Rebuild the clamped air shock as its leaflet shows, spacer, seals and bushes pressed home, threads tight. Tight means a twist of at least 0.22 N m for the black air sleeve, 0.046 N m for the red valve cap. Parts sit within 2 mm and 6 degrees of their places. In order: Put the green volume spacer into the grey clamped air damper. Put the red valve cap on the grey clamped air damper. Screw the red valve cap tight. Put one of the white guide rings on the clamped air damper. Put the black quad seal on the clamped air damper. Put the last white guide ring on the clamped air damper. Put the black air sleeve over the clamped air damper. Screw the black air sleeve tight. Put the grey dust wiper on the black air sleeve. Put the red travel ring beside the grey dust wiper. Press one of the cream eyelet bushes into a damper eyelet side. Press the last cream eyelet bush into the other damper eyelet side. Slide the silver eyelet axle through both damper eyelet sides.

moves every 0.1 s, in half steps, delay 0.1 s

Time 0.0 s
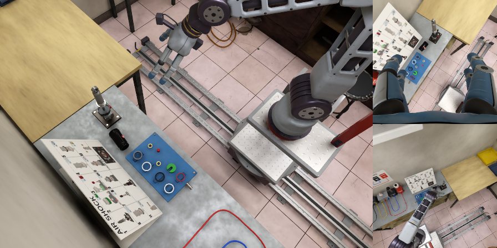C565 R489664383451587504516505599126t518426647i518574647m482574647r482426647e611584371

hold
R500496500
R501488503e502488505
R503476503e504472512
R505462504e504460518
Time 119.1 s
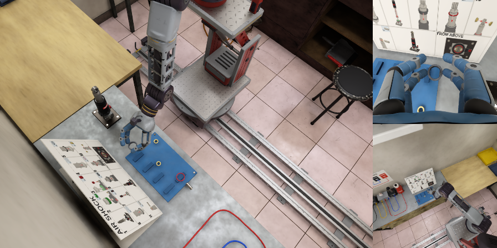C565 R457749348455564438419500558031t518476646i518524647m482524647r482476647e494618408

R453422558501508498500
R453422558500508500500
R450420559500508500500
R452422560500508500500
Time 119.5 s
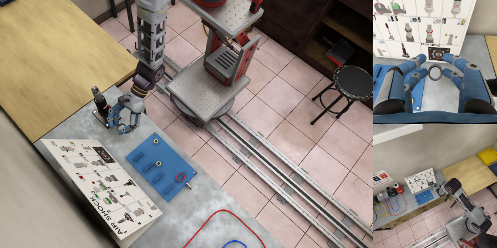C565 R447732360452564440422500563031t518476646i518524647m482524647r482476647e488602417

R452422560500510500500
R452424560500510500500
R450424561502508501500m500498500
R446438566502506501500
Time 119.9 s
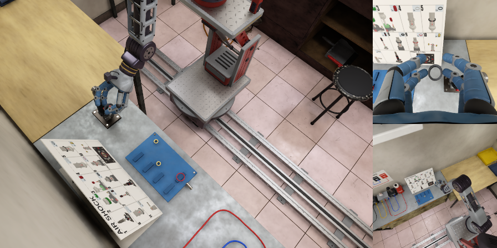C565 R437716373449564443426501568031t518476646i518524647m482524647r482476647e485587430

R440462570500506500500r500500499
R443486569
R453498558500502500500m500499500
R470502538500502500500
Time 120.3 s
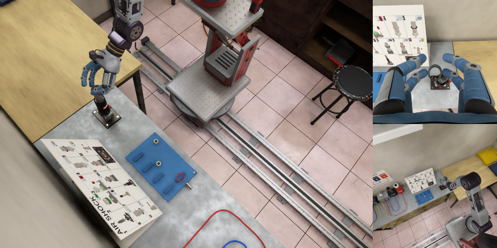C565 R425709387447564445428501570031t518476646i518524647m482523647r482476646e479579443

R486504516
hold
Rr500500501
hold
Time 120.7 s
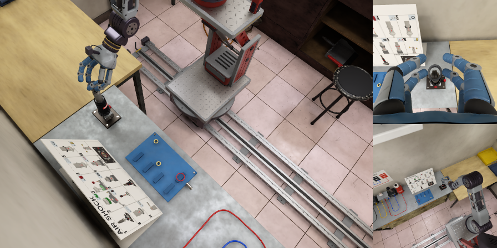C565 R422710390447564445429501570031t518476646i518524647m482523647r482476646e476579446

Rm500500499
Rr500501500
Rr500502500
hold
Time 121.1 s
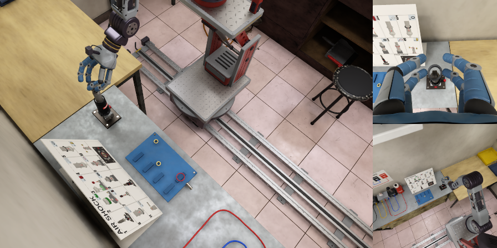C565 R422710390446564445429501570031t518476646i518524647m482524646r482475647e476579446

R500504500t500498500i500502500m500502500r500500499
R502512501
R502522501r500499499
R501534498r500499500
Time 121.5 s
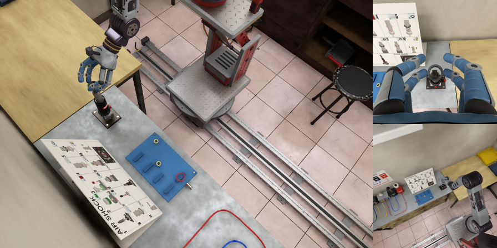C565 R423711390446565445429501570035t518474646i518525647m482526646r482475646e476580445

R501540498
R500538500
R499532502
R500528500
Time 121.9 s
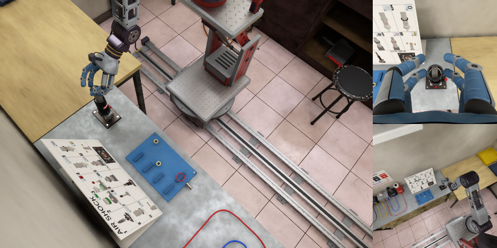C565 R423719390446564445429500570035t518474646i518526647m482526646r482474646e473586442

R500528500m500499501
R500534500
R500538500
R500536500m500499500
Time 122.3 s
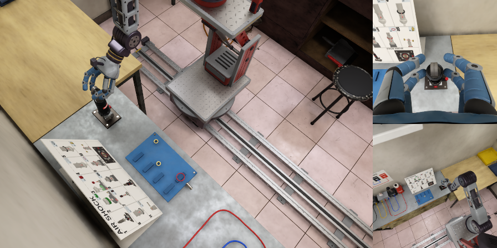C565 R423726390447565446429500570035t518474646i518526647m482526647r482474646e469593438

R500532500
R500530500
R500522500
hold
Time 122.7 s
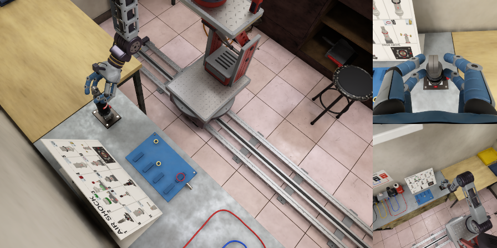C565 R423732390446565446429500570035t518474646i518526647m482525647r482474646e467597436

hold
hold
Rt500497500i500503500m500503499r500497500
Rt500496500i500504500m500505499r500496500
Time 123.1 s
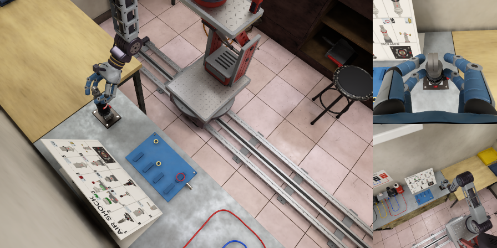C565 R423733390446564445429500570036t518474646i518526647m482526647r482474646e467599436

Ri500504500m500504500
hold
hold
hold
R500484500
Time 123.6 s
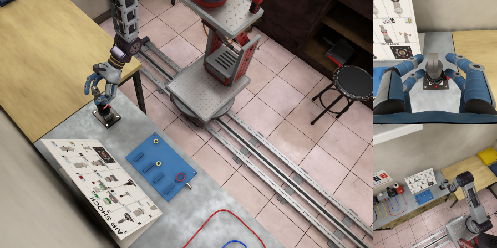C565 R423733390446564445429500570043t518470646i518530647m482530647r482470647e467599436

R500464500
R500444500
R501440498
R501442498
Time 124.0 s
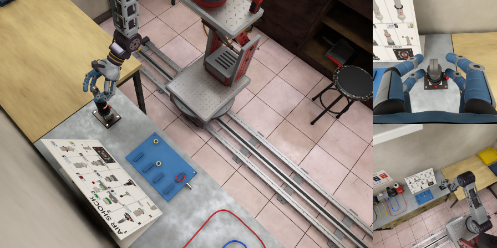C565 R423726390446564445429500570044t518470646i518530647m482530647r482470647e469593438

R500454500
R500474500
hold
hold
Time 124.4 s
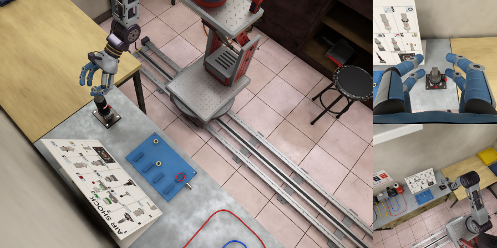C565 R423717390446565445429500570044t518470646i518530647m482530647r482470647e473585442

hold
Rt500501500i500498500m500498500r500502500
Rt500504500i500495500m500495500r500505500
Ri500495500m500495500
Rt500504500i500495500m500495500r500505500
Rt500504500i500495500m500495500r500505500
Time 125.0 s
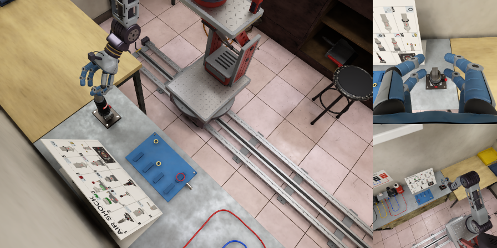C565 R423717390446565445429500570037t518473646i518526647m482526647r482474647e473585442

Rt500504500i500496500m500496500
Rt500501500m500498500r500501500
Rt500507498i500489497m500489497r500510497
Rt500501500i500499500m500499500r500501500
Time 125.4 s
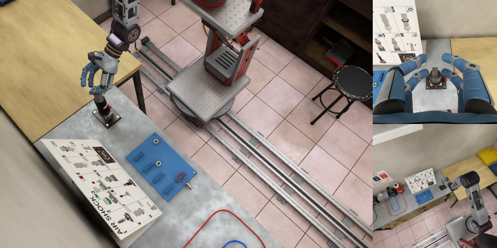C565 R423717390446565445429500570028t518477646i518522647m482522647r482478646e473585442

Rt500503500i500495499m500495499r500505499
Rt500498501i500504501m500504501r500496501
Rt500499501r500497501
hold
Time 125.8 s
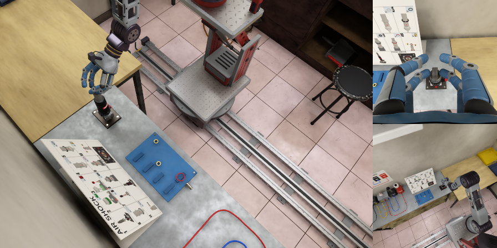C565 R423717390446565445429500570022t518480646i518518646m482518646r482482646e473585442

R500502500
R500512500
R500524500
R500532500
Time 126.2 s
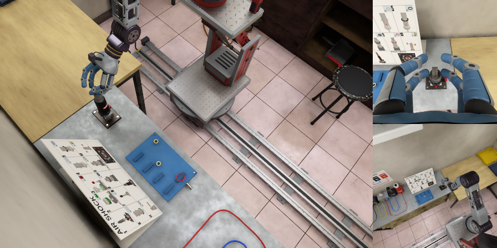C565 R423718390446564445429500570025t518479647i518520646m482520646r482479647e473585442

R500532500
R500532500
R500532500
R500532500
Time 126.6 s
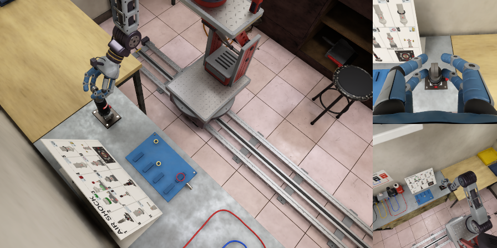C565 R423725390446564445429500570025t518479647i518520646m482521647r482479647e470591439

R500530500r500501500
R500520500
hold
hold
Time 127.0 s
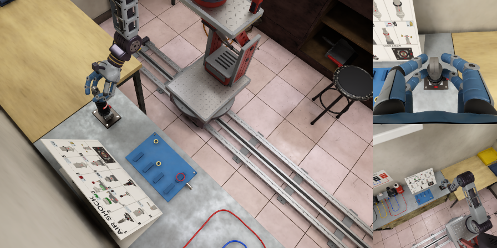C565 R423730390446564445429500570025t518479647i518520646m482521647r482479647e468596437

Rt500502500i500499500
Rt500504499i500496499m500495499r500505499
Rt500509497i500488496m500487496r500513496
Rt500514494i500481492m500479492r500521491
Rt500498501i500503501m500498500r500502500
Ri500509504
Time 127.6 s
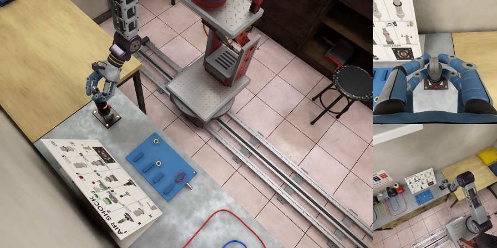C565 R423730390446564445429500570005t518488644i518510643m482519646r482481646e468596437

Ri500513505
Ri500505502
Rr500503499
Rm500496500r500504499
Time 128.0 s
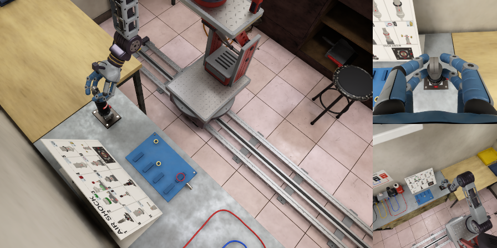C565 R423730390446565446429500570021t518482647i518519647m482521647r482479647e468596437

R500504500
R500508500m500496499r500505499
R500514500m500495499
R500518500
R500518500r500505499
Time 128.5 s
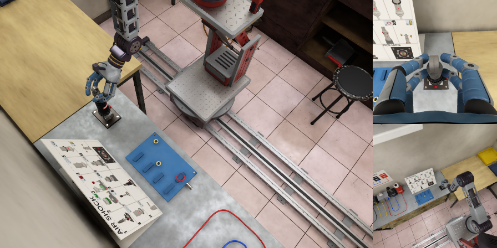C565 R423732390446564445429500570021t518482647i518519647m482520647r482480647e467598436

R500518500m500495498r500506499
R500520500m500494498
R500522500r500506499
hold
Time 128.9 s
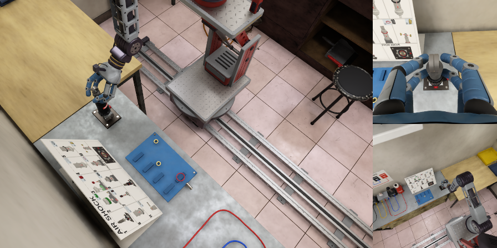C565 R423732390446564445429500570021t518482647i518519647m482520646r482480646e467599436

R501518503m500493499r500507499
R501510503
R501498503
R500490500m500492499
R500484500
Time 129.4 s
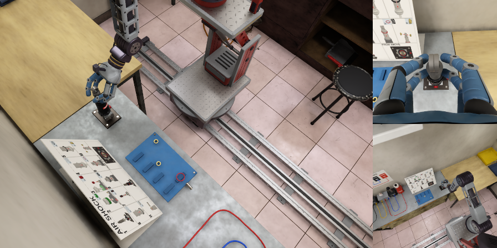C565 R423732390447565445429500570021t518482647i518519647m482520647r482480647e467598436

R500486500r500508498
R500492500m500492498r500509498
hold
Rm500491497r500509497
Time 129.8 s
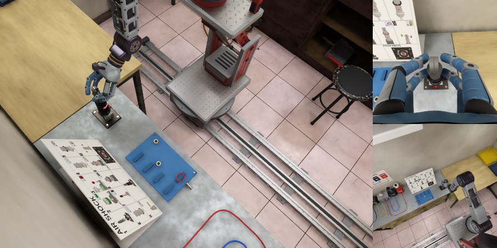C565 R423730390446565446429500570021t518482647i518519647m482520648r482480648e468596437

Rt500499500i500501500m500492497r500508497
Rt500495500i500504500m500496497r500504497
Rt500492500i500508500m500501497r500500497
Rt500490500i500510500m500506497r500495497
Rt500491500i500509500m500509498r500492498
Rt500495500m500509500r500491500
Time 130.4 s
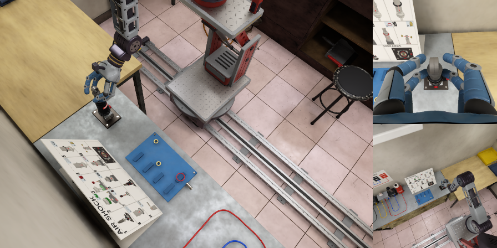C565 R423730390446564445429500570036t518474647i518526647m482522645r482478645e468596437

Rm500507502r500493502
hold
R505500504r500498501
R524494523
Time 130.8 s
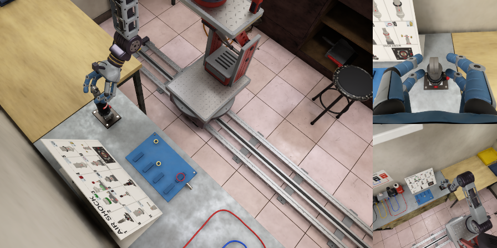C565 R423730390446564445429500570046t518469647i518531647m482531646r482469646e468596437

R547488535500498500500
R571484516499494502500
R586486479497488501500
R588500446497484501500
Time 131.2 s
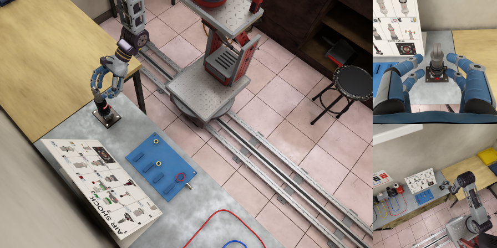C565 R434727394448564444427500568046t518469647i518531647m482532646r482469646e473593435

R584514427497480501500
R580530420497480503500
R577536423495482502500
R577540423496484501500
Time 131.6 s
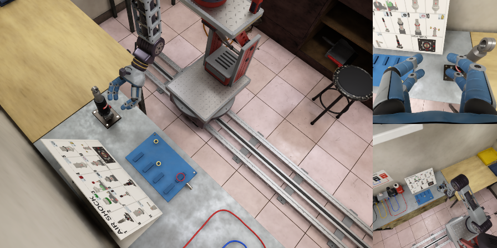C565 R449730381454562437420500559047t518469647i518532647m482532646r482469646e481596426

R575540422496484501500
R577542423497482501500
R576542425497482501500
R576542425497482501500
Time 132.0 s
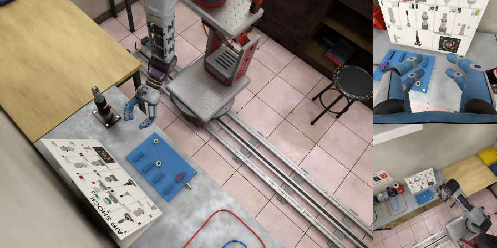C565 R466738365461560430413501549047t518469647i518532647m482532646r482469646e492606414

R575542422497484503500
R577540423495484502500
R577540423496482501500
R575540424497482501500
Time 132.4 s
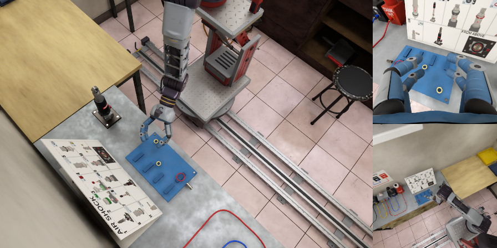C565 R482747349468558425408500539047t518469647i518532647m482532646r482469646e503616405

R575540424497482501500
R576540425497482501500
R571538427497484501500
R561532440497486501500
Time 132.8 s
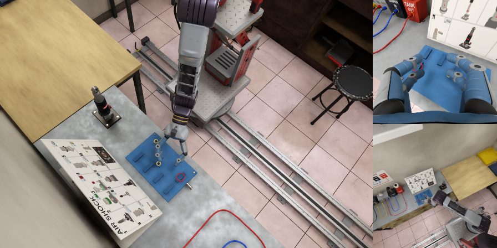C565 R498755333478556420404500527047t518469647i518532647m482532646r482469646e514627399

R545524456497490501500
R525514477
R510504491
hold
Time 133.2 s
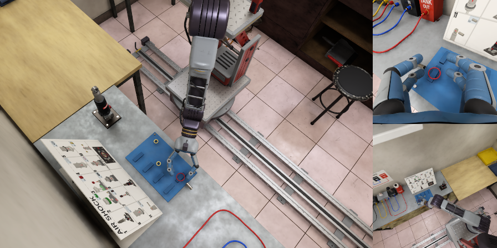C565 R508761323483555418402499520047t518469647i518532647m482532646r482469646e520634397

hold
hold
R499516497500498500500
R498532493
R497536490
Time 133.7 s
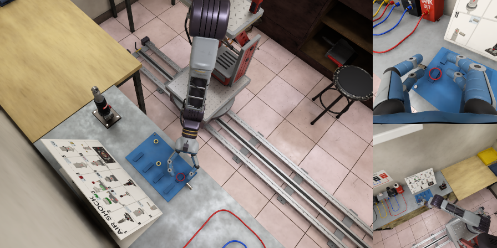C565 R508762322483555418402499519047t518469647i518532647m482532646r482469646e520635397

R498526493499500497500
R499514496
hold
hold
